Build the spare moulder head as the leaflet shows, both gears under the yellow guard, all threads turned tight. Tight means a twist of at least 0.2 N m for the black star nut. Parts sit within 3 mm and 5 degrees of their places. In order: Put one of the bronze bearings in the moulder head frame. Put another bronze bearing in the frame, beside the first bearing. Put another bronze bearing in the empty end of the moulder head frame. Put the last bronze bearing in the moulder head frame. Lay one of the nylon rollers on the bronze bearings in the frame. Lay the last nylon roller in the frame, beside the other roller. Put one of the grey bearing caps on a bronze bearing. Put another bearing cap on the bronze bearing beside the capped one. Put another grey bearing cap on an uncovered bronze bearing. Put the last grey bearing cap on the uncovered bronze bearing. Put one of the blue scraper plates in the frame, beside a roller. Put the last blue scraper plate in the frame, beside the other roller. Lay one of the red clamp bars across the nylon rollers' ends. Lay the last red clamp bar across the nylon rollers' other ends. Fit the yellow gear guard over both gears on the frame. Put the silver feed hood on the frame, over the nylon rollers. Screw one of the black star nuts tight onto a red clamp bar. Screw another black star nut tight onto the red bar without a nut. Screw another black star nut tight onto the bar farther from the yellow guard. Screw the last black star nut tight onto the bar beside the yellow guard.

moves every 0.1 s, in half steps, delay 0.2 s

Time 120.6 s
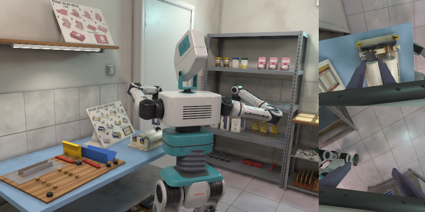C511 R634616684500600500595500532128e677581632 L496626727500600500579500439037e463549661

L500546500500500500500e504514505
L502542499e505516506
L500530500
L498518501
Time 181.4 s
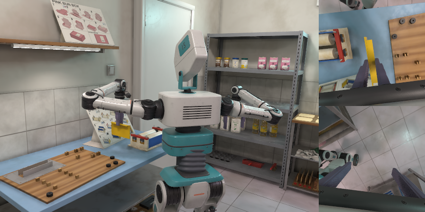C511 R634616684500600500595500532128e677581632 L441608657499600500445499417020e409558588

L580486575502502499500e531466600
L577486577e538466592
L574492580
L573498582502502499500
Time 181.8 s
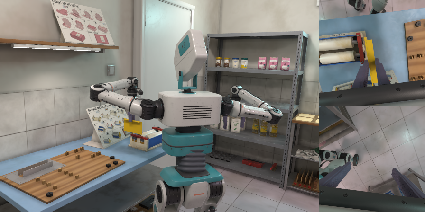C511 R634616684500600500595500532128e677581633 L459605673500600499444499417020e414550611

L572498584
L570498585503502500500
L570498585503502500500
L570498585
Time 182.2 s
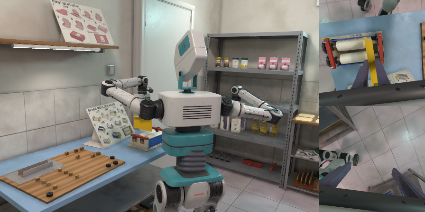C511 R634616684500600500595500532128e677581633 L476605693500600499443499418020e429546636

L568498586
L568500586503502500500
L570498585
L569498583
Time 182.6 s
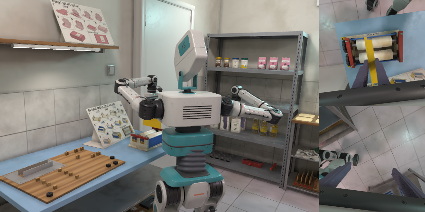C511 R634616684500600500595500532128e677581633 L492605712500600499442499419020e448545652

L565504579
L558510572503502500500
L539522551
L521530527
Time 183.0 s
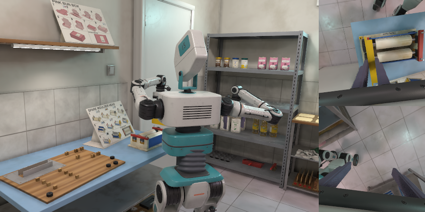C511 R634616684500600500595500532128e677581633 L505605727500600499442499419020e466547661

L504520512
L498506504500500500500
hold
hold
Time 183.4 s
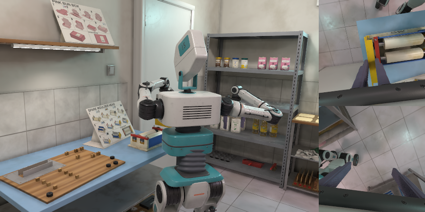C511 R633616684500600500595500532128e677581633 L509610732500600500441500419020e479551664

L500514500498500501500
L503530500495500504500
L503548500
L503556500
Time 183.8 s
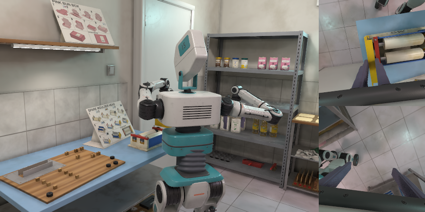C511 R633616684500600500595500532128e677581632 L510613732499600498441498419020e481553665

L499554498
L499544498
L500538500
L500538500
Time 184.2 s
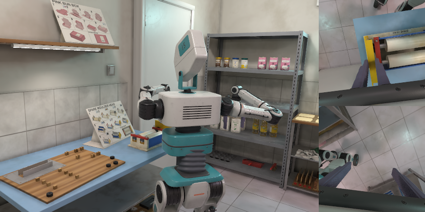C511 R633616684500600500595500532128e677581632 L510624732498600498441497419020e480557666

L500532500
L500526500
L500514500
hold
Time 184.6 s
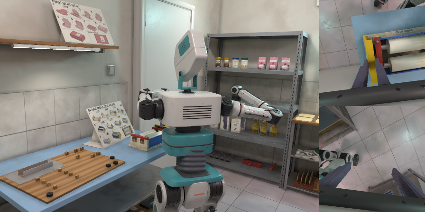C511 R634616684500600500595500532128e677581632 L510632732498600498441497419020e479562666

hold
L498504501500500500534
hold
hold
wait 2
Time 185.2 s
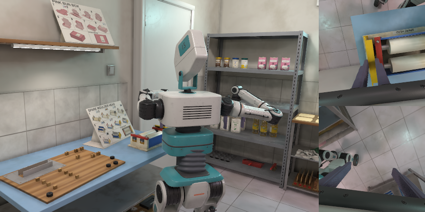C511 R634616684500600500595500532128e677581632 L510632732498600498441497419024e479562666

hold
hold
L500498500
L499492498
L491470492500502500500
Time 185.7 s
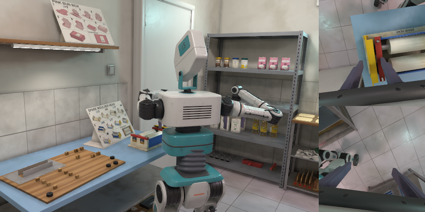C511 R634616684500600500595500532128e677581632 L510633732498600498441497419054e479563666

L478450481500504500500
L459456463500506500500
L441476447499508498500
L429492436499512498500
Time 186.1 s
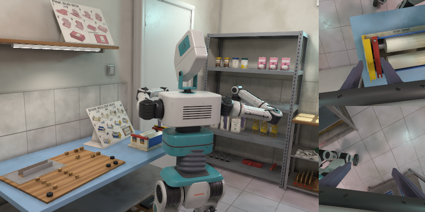C511 R634616684500600500595500532128e677581632 L508627730498600498440497420054e474559665

L421500430499514498500e392482451
L419504424497516500500e399486444
L419504424497518500500
L417504425497518500500
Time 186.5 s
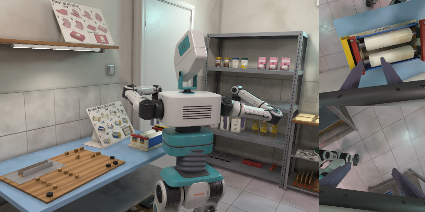C511 R634616684500600500595500532128e677581632 L493624717498600499434498425054e451554657

L416504426497518500500
L417504425497520500500
L417504425497520500500
L417504425500520500500
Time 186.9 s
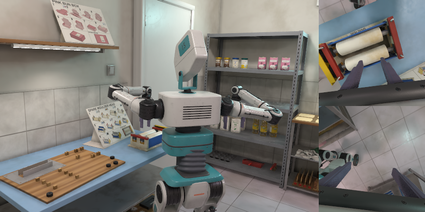C511 R634616684500600500595500532128e677581632 L473625699499600499423498436054e427554637

L420504425500522500500
L420504425497524500500
L420504425497524500500
L420506425498524501500
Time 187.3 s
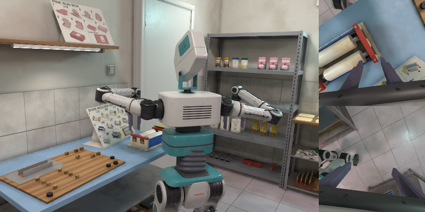C511 R634616684500600500595500532128e677581632 L458625685499600499415499448054e417556622

L420508425498524501500e475514398
L420510425499524498500e485512401
L420512425499524498500
L420512425498524501500
